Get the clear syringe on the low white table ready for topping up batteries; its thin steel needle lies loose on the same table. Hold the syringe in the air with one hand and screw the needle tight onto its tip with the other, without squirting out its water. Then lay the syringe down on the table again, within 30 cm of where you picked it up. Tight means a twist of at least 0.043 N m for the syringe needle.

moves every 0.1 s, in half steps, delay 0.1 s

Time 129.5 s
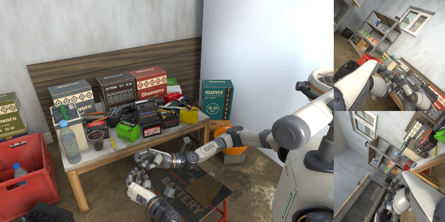C531 R468650404431485429429494570005t517532606i518561608m506543574r490540566l478539560e575659454 L469660404492506599597524507010t514466624i522440624m504442625r490457556l478458551e521655297

R500500500
hold
Rt500505500i501495500
hold
Ri501495500
Ri500495500
Rt500496500i500495500
Rt500497499i500499499
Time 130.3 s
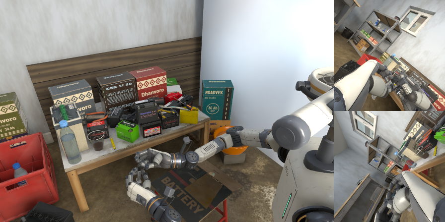C531 R468650404431485429429494570000t517537606i519555608m506543574r490540566l478539560e575659454 L469661403492506599597524507010t514466624i522440624m504442625r490457556l478458551e521655297

Rt501501498i501498497m500500498r500500499l501500499
Rt501508496i502493495m500500497r500500497l501500497
Rt501511495i502491495m500500497
Rt501508497i501493497m500500497r500500497
Ri501493496m500500497r500500497l500500498
